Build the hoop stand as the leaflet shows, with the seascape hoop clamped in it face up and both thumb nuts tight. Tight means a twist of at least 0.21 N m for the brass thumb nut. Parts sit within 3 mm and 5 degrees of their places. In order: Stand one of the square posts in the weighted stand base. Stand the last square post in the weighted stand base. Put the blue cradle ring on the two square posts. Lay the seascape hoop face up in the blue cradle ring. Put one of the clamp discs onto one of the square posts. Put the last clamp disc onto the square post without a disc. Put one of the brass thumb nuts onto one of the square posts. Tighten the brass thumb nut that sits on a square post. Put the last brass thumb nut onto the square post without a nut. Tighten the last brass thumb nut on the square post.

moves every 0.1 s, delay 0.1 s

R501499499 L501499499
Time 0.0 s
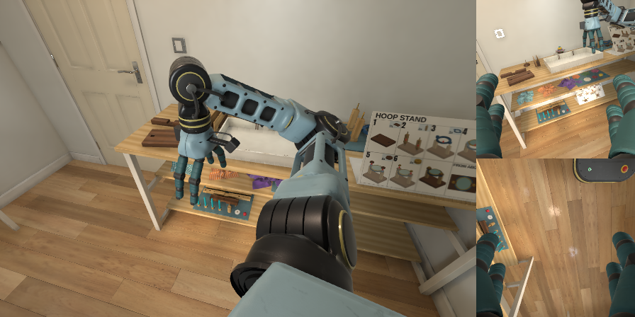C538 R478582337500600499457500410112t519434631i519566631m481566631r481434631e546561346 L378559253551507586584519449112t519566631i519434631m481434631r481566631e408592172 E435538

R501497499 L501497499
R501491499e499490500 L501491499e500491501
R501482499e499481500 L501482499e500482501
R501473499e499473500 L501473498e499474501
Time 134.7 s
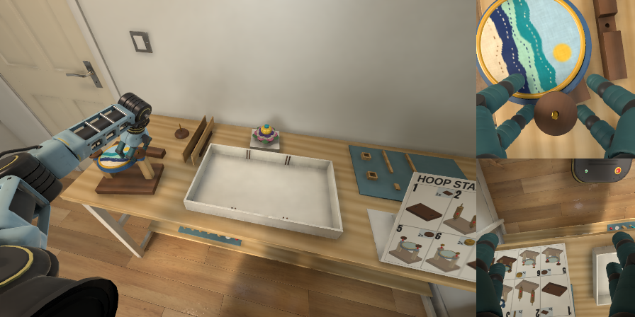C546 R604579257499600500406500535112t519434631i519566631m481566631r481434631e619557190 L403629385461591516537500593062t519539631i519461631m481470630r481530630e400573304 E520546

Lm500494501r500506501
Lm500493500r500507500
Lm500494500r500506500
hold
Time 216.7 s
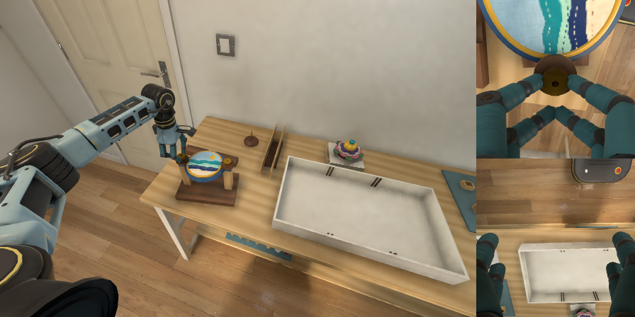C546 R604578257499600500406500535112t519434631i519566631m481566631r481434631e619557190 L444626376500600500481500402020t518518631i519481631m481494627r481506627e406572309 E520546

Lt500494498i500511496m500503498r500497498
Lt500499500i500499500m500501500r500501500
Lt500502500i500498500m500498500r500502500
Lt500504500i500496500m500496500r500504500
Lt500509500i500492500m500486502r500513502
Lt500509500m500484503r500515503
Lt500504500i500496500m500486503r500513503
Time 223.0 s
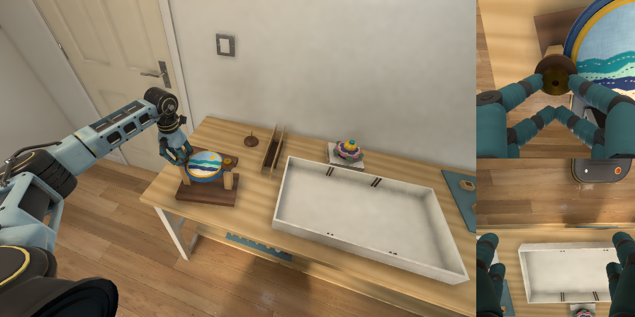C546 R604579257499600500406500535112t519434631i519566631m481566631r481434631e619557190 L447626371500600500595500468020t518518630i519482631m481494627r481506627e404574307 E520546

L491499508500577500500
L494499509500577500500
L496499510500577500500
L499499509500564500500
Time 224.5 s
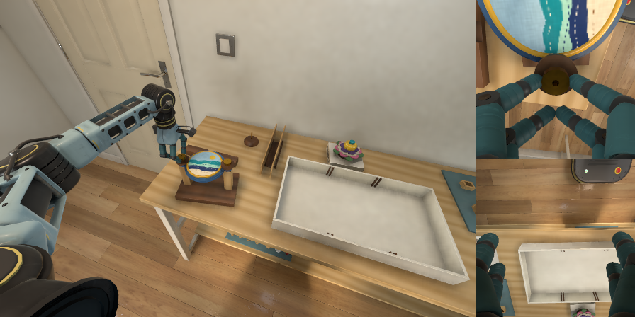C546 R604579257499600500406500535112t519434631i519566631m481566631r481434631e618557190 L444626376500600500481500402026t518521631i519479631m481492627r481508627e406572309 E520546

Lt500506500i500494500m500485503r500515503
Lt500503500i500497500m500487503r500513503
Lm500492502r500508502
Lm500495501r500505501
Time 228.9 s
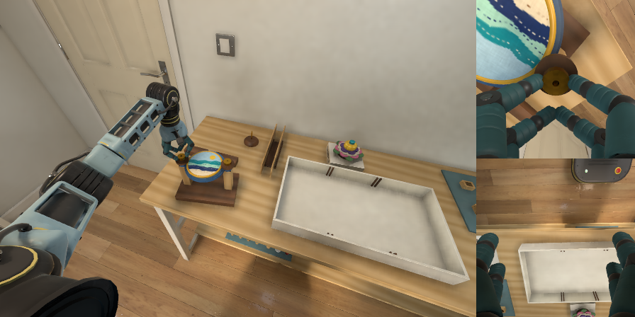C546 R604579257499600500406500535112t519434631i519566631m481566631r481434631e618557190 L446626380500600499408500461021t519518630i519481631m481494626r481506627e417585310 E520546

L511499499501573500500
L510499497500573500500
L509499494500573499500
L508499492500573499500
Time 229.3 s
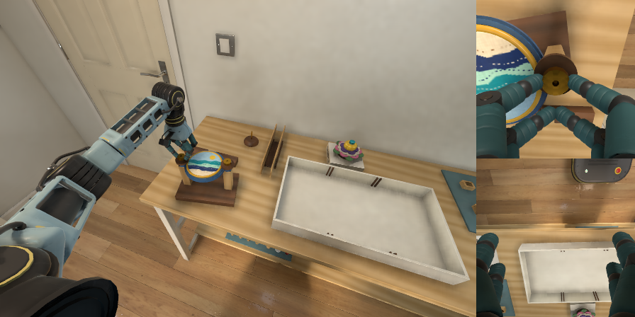C546 R603579257499600500406500535112t519434631i519566631m481566631r481434631e618557190 L450626380499600500409499541021t519518630i519481631m481494626r481506627e417582311 E520546

L507499490500573500500
L505499489500573500500
L503499488500573500500e493498497
L501499488500573500500
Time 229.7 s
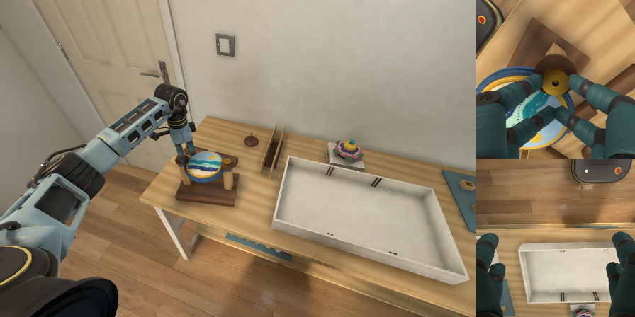C546 R603579257499600500406500535112t519434631i519566631m481566631r481434631e618557190 L452626377500600500469500595021t519518630i519481631m481494626r481506627e414580311 E520546

L498499488500573500500
L496499488500573500500
L493498489499573500500
L492499491500573500500
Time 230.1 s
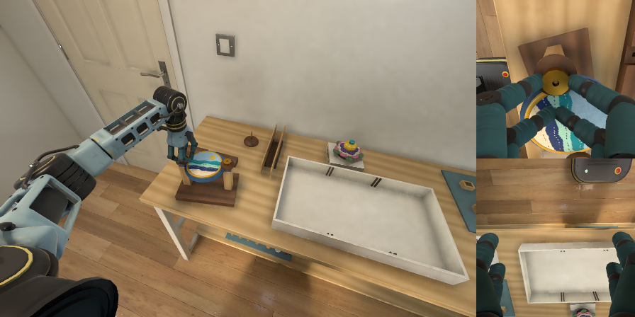C546 R603579257499600500406500535112t519434631i519566631m481566631r481434631e618557190 L452627374500600500539500592021t519518630i519481631m481494626r481506627e410579309 E520546

L490499492500573500500
L489499494500573500500
L488498496500573500500
L488499499500573500500
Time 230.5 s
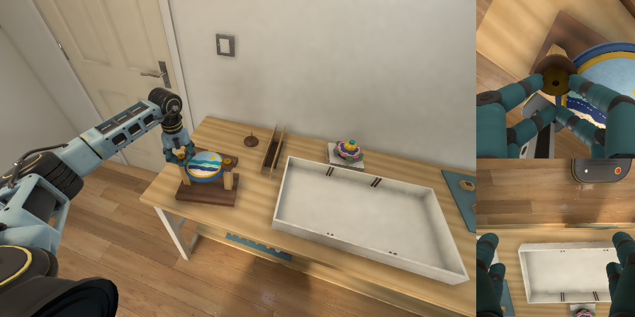C546 R604579257499600500406500535112t519434631i519566631m481566631r481434631e618557190 L449627371500600500597500523021t519518630i519481631m481494626r481506627e406576308 E520546

L488498501500573500500
L489499503500573500500
L490499505500573500500
L491499507500573500500
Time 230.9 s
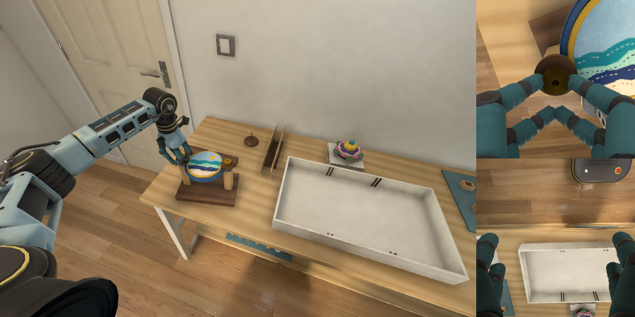C546 R604579257499600500406500535112t519434631i519566631m481566631r481434631e619557190 L446627372500600500583500444021t519518630i519481631m481494626r481506627e404574307 E520546

L493498509500573500500
L496499510500573500500
L498498510500570500500
L499499507500550500500
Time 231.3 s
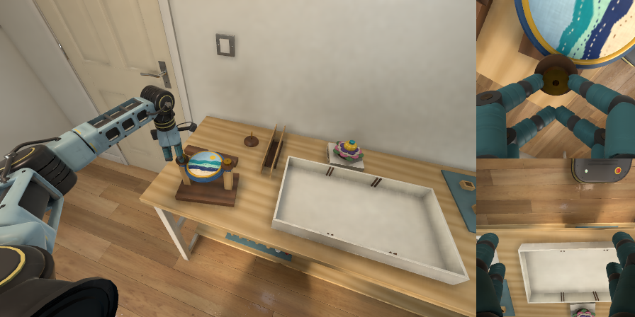C546 R604579257499600500406500535112t519434631i519566631m481566631r481434631e618557190 L444627374500600500525500403021t519518630i519481631m481494626r481506627e405572308 E520546

L500498503501528500500
hold
hold
hold
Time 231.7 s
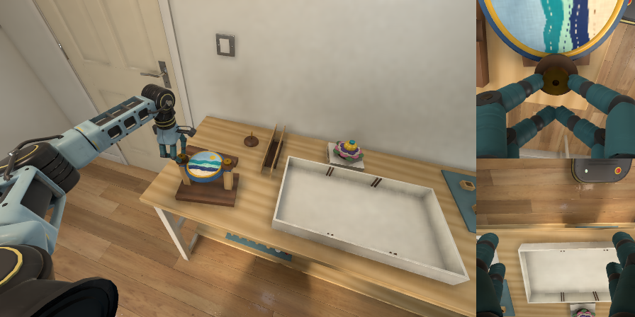C546 R604579257499600500406500535112t519434631i519566631m481566631r481434631e618557190 L444626376500600500481500402021t519518630i519481631m481494626r481506627e406572309 E520546

hold
Lt500494498i500510497m500503499r500497499
Lt500499500i500499500m500501500r500501500
Lt500502500i500498500m500498500r500502500
Lt500504500i500496500m500496500r500504500
Lt500509500i500493500m500487502r500512502
Lt500508500i500494500m500485503r500515503
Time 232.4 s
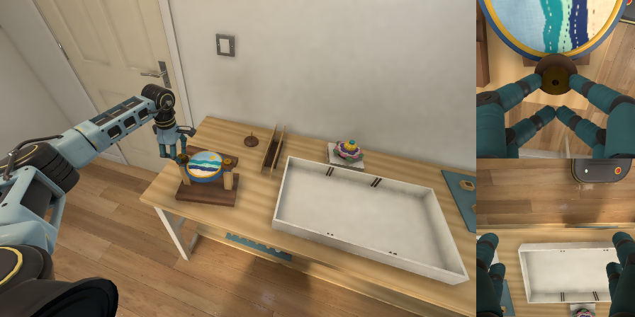C546 R604579257499600500406500535112t519434631i519566631m481566631r481434631e618557190 L444626376500600500481500402026t519521631i519479631m481492627r481508627e406572309 E520546

Lt500503500m500486503r500514503
Li500499500m500491502r500509502
L499500497500488500500m500494501r500506501
L500500493500466500500
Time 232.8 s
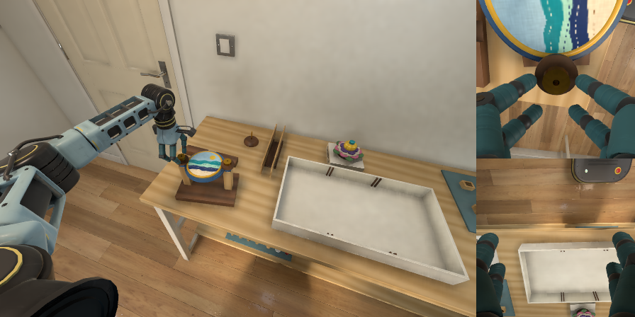C546 R604579257499600500406500535112t519434631i519566631m481566631r481434631e618557190 L444626376500600500481500402038t519527631i519473631m481478630r481522630e406572309 E520546

L500500490500445500500m500498501
L502499489500433500500
L504499489500429500500
L506499490500427500500
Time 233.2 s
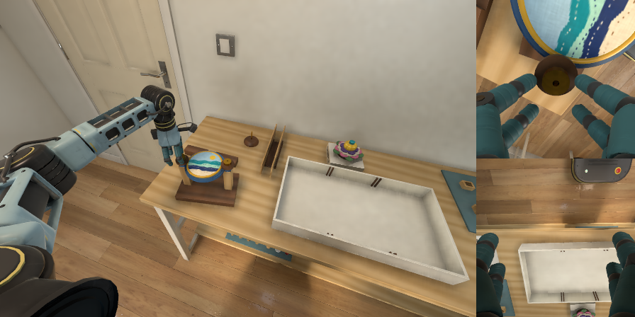C546 R604579257499600500406500535112t519434631i519566631m481566631r481434631e618557190 L444626374500600500520500402038t519527631i519473631m481473631r481526631e405572308 E520546

L508499491500427499500
L509500493500427499500e503509499
L510500495500427500500
L511500498500427500500
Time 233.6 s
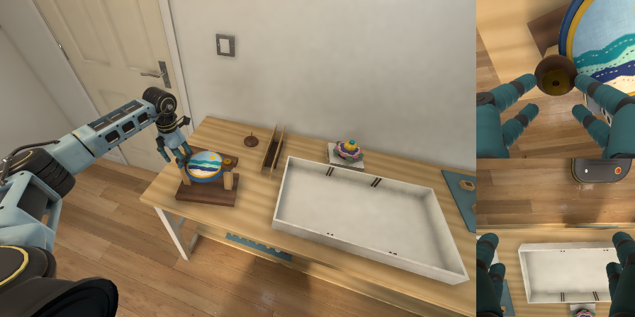C546 R604579257499600500406500535112t519434631i519566631m481566631r481434631e618557190 L446626371500600500590500457038t519527631i519473631m481473631r481527631e404574307 E520546

L511499500500427500500
L511499502500427500500
L510499504500427500500
L508500506500427500500
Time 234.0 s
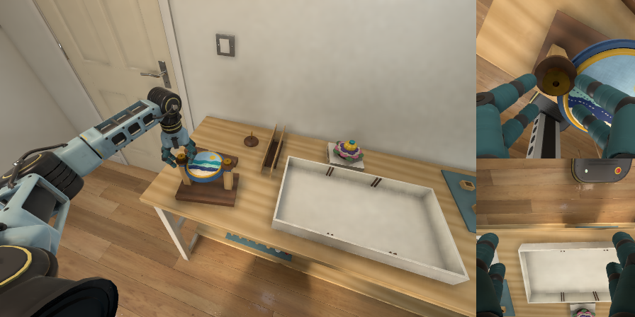C546 R604579257499600500406500535112t519434631i519566631m481566631r481434631e618557190 L450626371500600500593500537038t519527631i519473631m481473631r481527631e407577308 E520546

L506500508500427500500
L504500509500427500500
L503499510500427500500
L500499510500427500500
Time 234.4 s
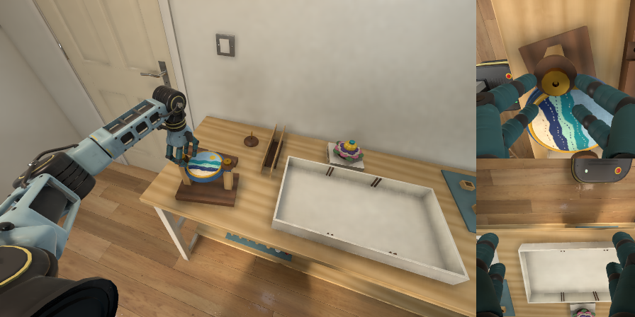C546 R604579257499600500406500535112t519434631i519566631m481566631r481434631e618557190 L452626374500600500535500594038t519527631i519473631m481473631r481527631e411579310 E520546

L498500510500427501500
L496500509500427501500e512507502
L493500508500427501500e511507502
L492499507501427500500e508507501
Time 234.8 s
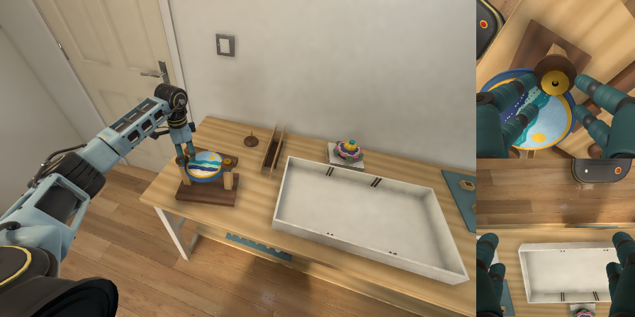C546 R603579257499600500406500535112t519434631i519566631m481566631r481434631e618557190 L452626377500600499464501593038t519527631i519473631m481473631r481527631e415580311 E520546

L490499505501427500500e506506500
L489499503500427500500
L488500501500427500500
L488500498500427500500
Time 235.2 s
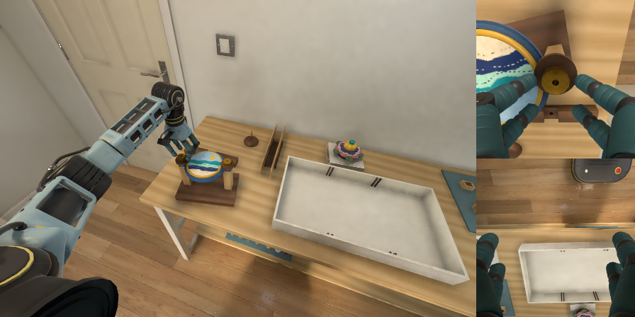C546 R603579257499600500406500535112t519434631i519566631m481566631r481434631e618557190 L449626380500600500404500527038t519527631i519473631m481473631r481527631e417582311 E520546

L489500496500428500500
L489499494500428500500
L492499494500440500500t500489501i500512500m500512500r500489501
L495500495500461501500
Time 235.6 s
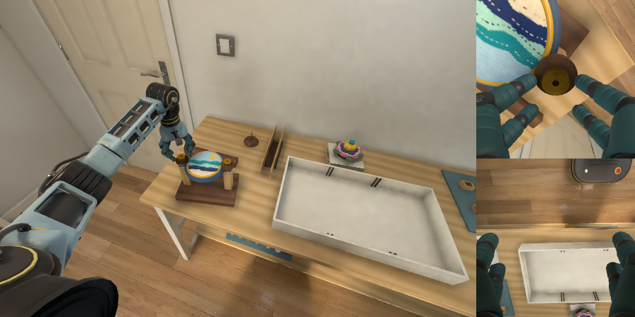C546 R603579257499600500406500535112t519434631i519566631m481566631r481434631e618557190 L446626379500600500415500447038t519527631i519473631m481473631r481527631e416585310 E520546

Lt500497500i500503499m500503499r500498500
Lt500496497i500508497m500506497r500494497
Lt500491496i500515494m500512495r500488495
Lt500487495i500520492m500518493r500482493
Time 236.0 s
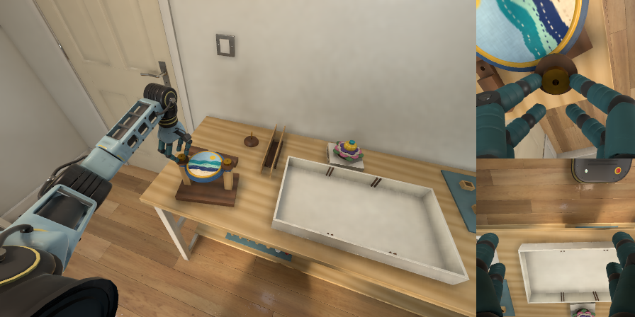C546 R604579257499600500406500535112t519434631i519566631m481566631r481434631e618557190 L445626378500600500438500422025t519520631i519479631m481482630r481519631e416586309 E520546

L501499500500513499500m500513495r500487495
L503499502500535499500t500487496i500520493m500508497r500492497
L506499504500555500500t500489497i500517494m500503499r500497499
L509499504500567500500t500491497i500515495m500501500r500499500
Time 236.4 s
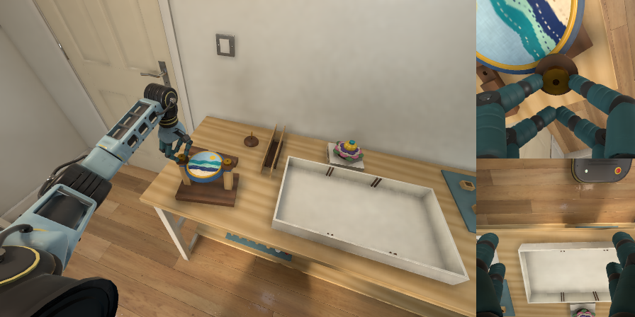C546 R604579257499600500406500535112t519434631i519566631m481566631r481434631e618557190 L445627379500600500428500431022t519519630i519481631m481494626r481507626e416586309 E520546

L510499502500571500500t500489497i500518494m500503499r500497499e504493506
L511499500500572500500t500488496i500520493m500505498r500495498e503495504
L510499498500573500500i500521492m500506497r500494497
L510499496500573500500t500488496
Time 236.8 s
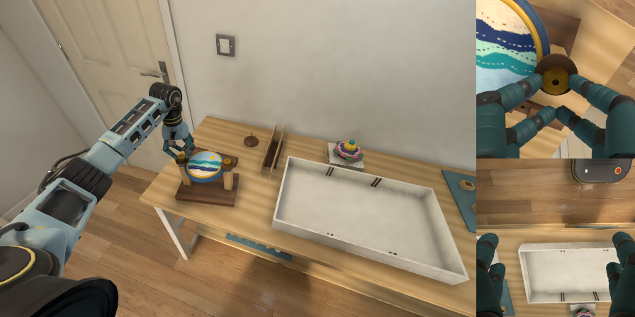C546 R603579257499600500406500535112t519434631i519566631m481566631r481434631e618557190 L448626380500600500400500501022t519519630i519481631m481494627r481507627e417583311 E520546

L509499493500573500500
L508499491500573499500
L506499490500573499500
L503499489500573500500
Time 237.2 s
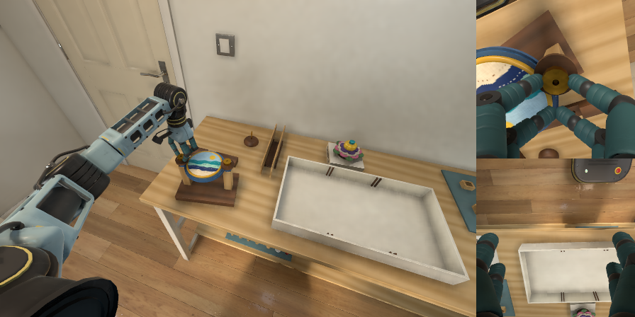C546 R603579257499600500406500535112t519434631i519566631m481566631r481434631e618557190 L451626379499600500426500567022t519519630i519481631m481494626r481507627e415581311 E520546

L501499488500573500500
L499499487500573500500
L497499488500573500500
L494499489500573500500
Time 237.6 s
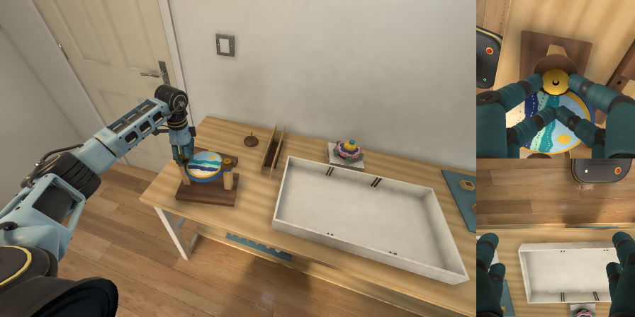C546 R603579257499600500406500535112t519434631i519566631m481566631r481434631e618557190 L453626375500600500499500600021t519519630i519481631m481494626r481507627e412579310 E520546

L493498490500573500500
L491499491500573500500
L489499493500573500500
L488499495500573500500
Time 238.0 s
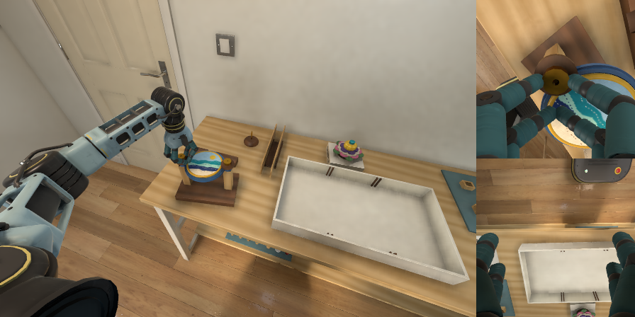C546 R603579257499600500406500535112t519434631i519566631m481566631r481434631e618557190 L451626372500600500580500560021t519519631i519481631m481494626r481507627e407577309 E520546

L488498498500573500500
L488499500500573500500
L489499502500573500500
L490499504500573500500
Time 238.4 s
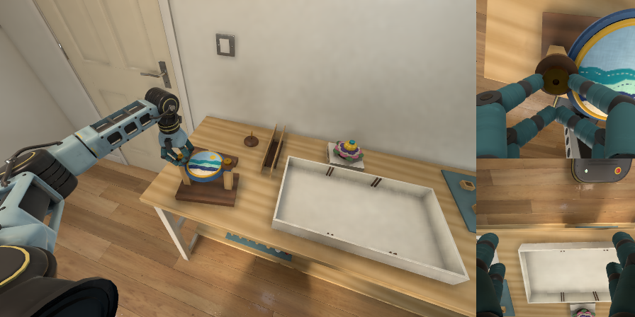C546 R604579257499600500406500535112t519434631i519566631m481566631r481434631e619557190 L447626371500600500598500482021t519519631i519481631m481494626r481507627e404574307 E520546

L491498506500573500500
L493499508500573500500
L495499509500573500500
L497498510500573500500
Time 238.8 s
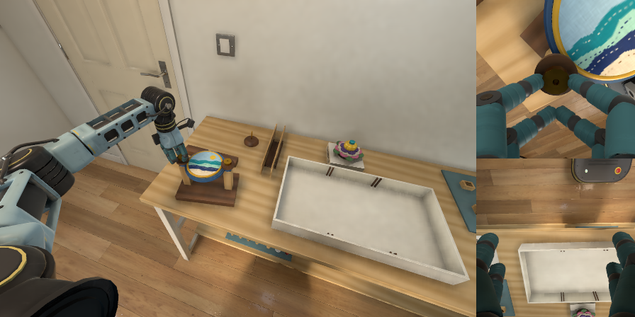C546 R604579257499600500406500535112t519434631i519566631m481566631r481434631e619557190 L445626373500600500562500421021t519519631i519481631m481494626r481507627e404572308 E520546

L499498508500561500500
L500498505501539500500
hold
hold
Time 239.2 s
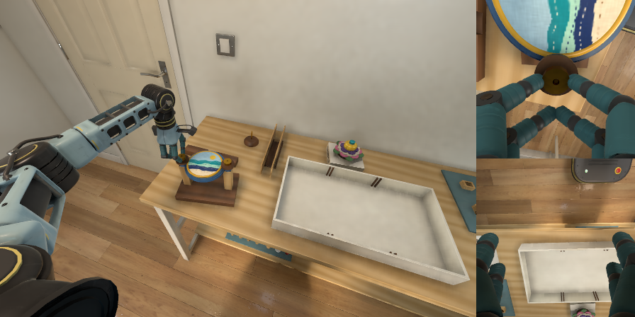C546 R604579257499600500406500535112t519434631i519566631m481566631r481434631e618557190 L444626376500600499486499401021t519519631i519481631m481494626r481507627e406572309 E520546

L499499499500502500500
hold
hold
hold
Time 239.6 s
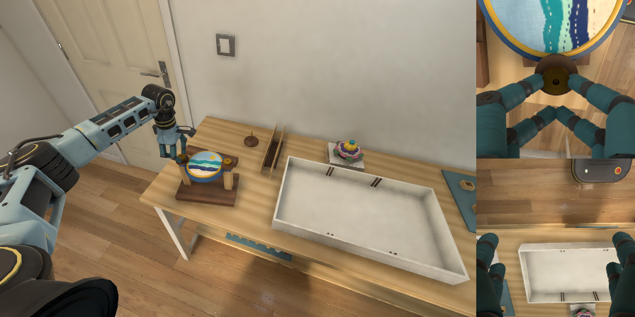C546 R604579257499600500406500535112t519434631i519566631m481566631r481434631e618557190 L444626376500600500480500402021t519519631i519481631m481494626r481507627e406572309 E520546

Lt500491497i501515494m500504498r500496498
Lt500497499i500505498m500501499r500499499
Lt500501500i500499500m500499500r500501500
Lt500503500i500497500m500497500r500503500
Lt500505500i500496500m500495500r500505500
L500499499t500509500i500492500m500485503r500514503
Lt500505500i500495500m500484503r500515503
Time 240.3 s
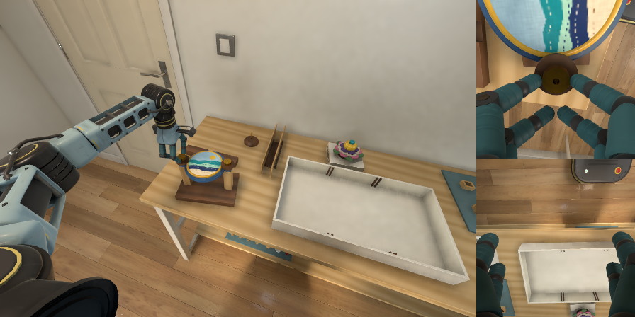C546 R604579257499600500406500535112t519434631i519566631m481566631r481434631e618557190 L444626376500600500480500402030t519523631i519477631m481490627r481511627e406571309 E520546

Lm500487503r500512503
L500499498500496500500m500492502r500508502
L500499495500476500500
L500499491500452500500m500497501
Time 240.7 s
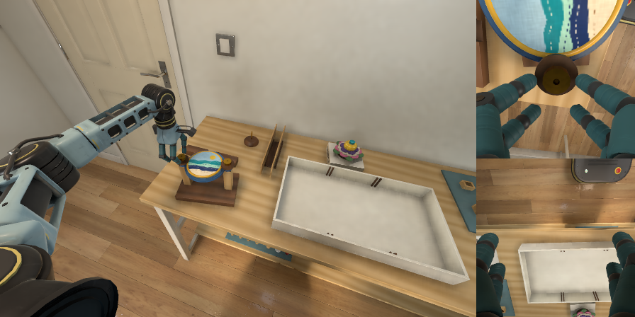C546 R604579257499600500406500535112t519434631i519566631m481566631r481434631e618557190 L444626376500600500481500402038t519527631i519473631m481476630r481524630e406571309 E520546

L501500488500434500500
L503500488500427500500r500501500e496506495
L505500489500425500500e498507496
L507500491500424500500e500508497
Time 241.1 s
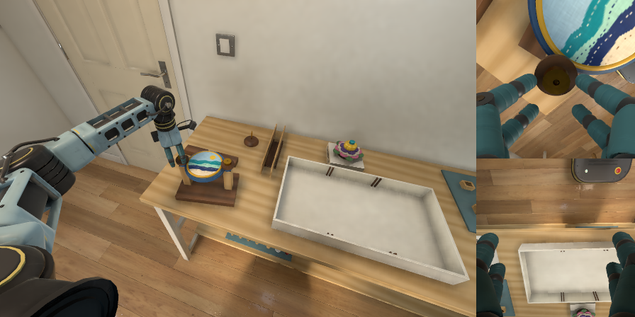C546 R604579257499600500406500535112t519434631i519566631m481566631r481434631e619557190 L444626373500600500551500414038t519527631i519473631m481473631r481527631e404572308 E520546

L509500492500423500500e503508499
L511499494500423500500
L512499497500423500500
L512499500500424500500
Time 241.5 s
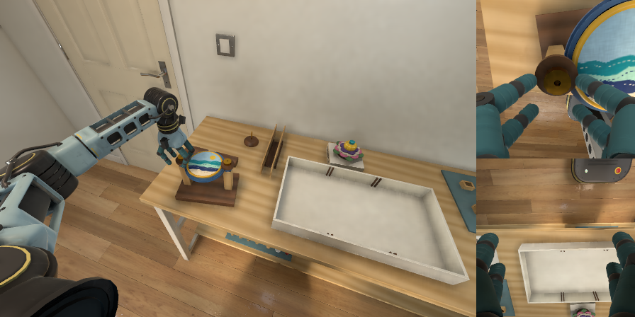C546 R604579257499600500406500535112t519434631i519566631m481566631r481434631e618557190 L447626371500600500599500484038t519527631i519473631m481473631r481527631e405575307 E520546

L511500502500424500500
L510500504500424500500
L508500506500423500500
L507499508500423500500
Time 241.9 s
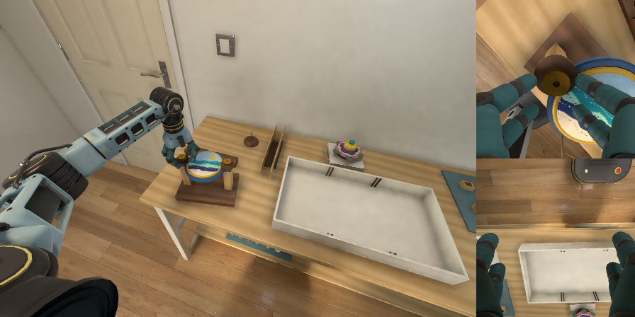C546 R604579257499600500406500535112t519434631i519566631m481566631r481434631e618557190 L451627372500600500583500556038t519527631i519473631m481473631r481527631e408577308 E520546

L504500510500423500500
L503499511500424500500
L500500511500424501500
L497500510500424501500
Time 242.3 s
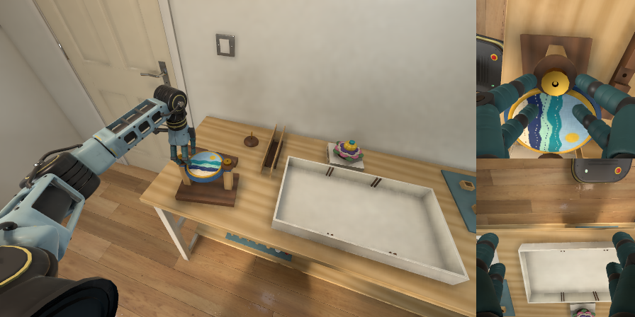C546 R604579257499600500406500535112t519434631i519566631m481566631r481434631e618557190 L453627375501600500511500599038t519527631i519473631m481473631r481527631e412579310 E520546

L495500509500423501500
L492499508501423500500e509507502
L490499506501423500500e507508500
L489499504501424500500e505508499
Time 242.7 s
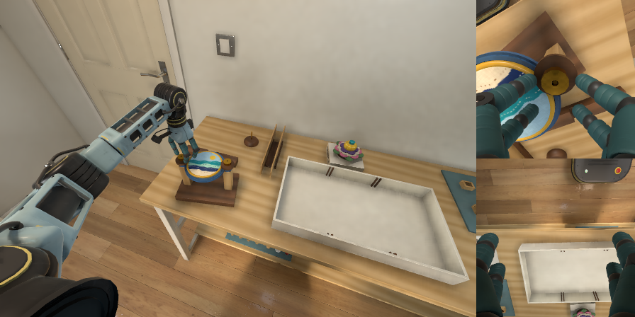C546 R603579257499600500406500535112t519434631i519566631m481566631r481434631e618557190 L451626379500600500423500564038t519527631i519473631m481473631r481527631e416581311 E520546

L488500502500424500500e504507499
L488500500500424500500e503507498
L488500497500424500500e501508496
L489499495500427500500e500509495
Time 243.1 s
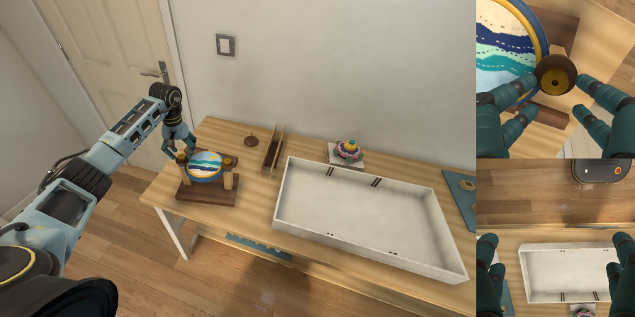C546 R604579257499600500406500535112t519434631i519566631m481566631r481434631e618557190 L447626380500600500401500483038t519527631i519473631m481473631r481527631e417583311 E520546

L492500495500447500500
hold
hold
hold
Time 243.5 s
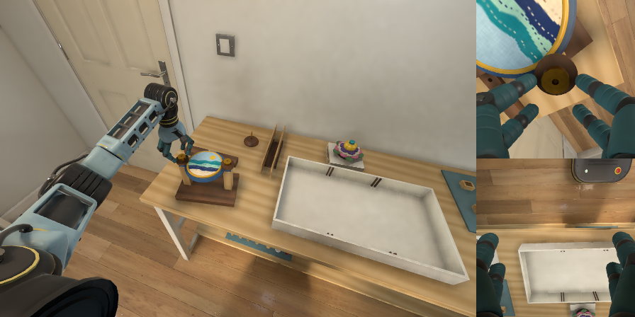C546 R604579257499600500406500535112t519434631i519566631m481566631r481434631e618557190 L445626379500600500425500434038t519527631i519473631m481473631r481527631e416586309 E520546

hold
hold
L500499498t500489500i500512500m500512500r500488500
L501499498500504500500
L503499500500522500500t500489500i500512500m500512500r500488500
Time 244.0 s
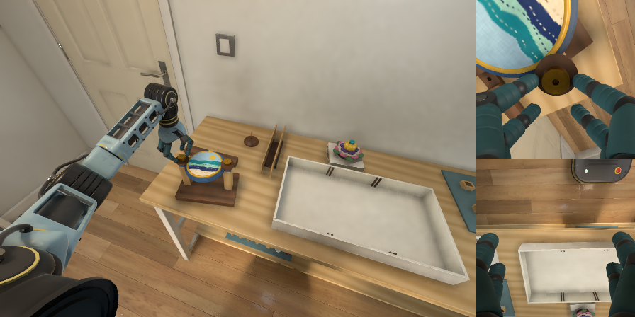C546 R604579257499600500406500535112t519434631i519566631m481566631r481434631e618557190 L445626379500600500426500433027t519522631i519478631m481478631r481522631e416586309 E520546

L506499502500544500500t500497499i500506498m500505498r500495498
L509500503500561500500t500489495i500520491m500516493r500485493
L510500502500569500500t499480490i500532482m500526484r500474485
L511499500500571500500t499478489i500534480m500526484r500474484
